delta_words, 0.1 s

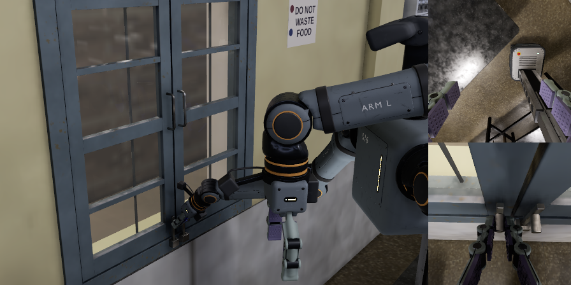R -126 829 1561, -51 74 44, 65 0 76, 13. L 106 419 672, 0 100 0, -7 0 100, 106. Camera 1766, 0 32 95, 100 0 0

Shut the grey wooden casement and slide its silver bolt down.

R left 1 down 2 near 1 open 13 L left 1 away 1
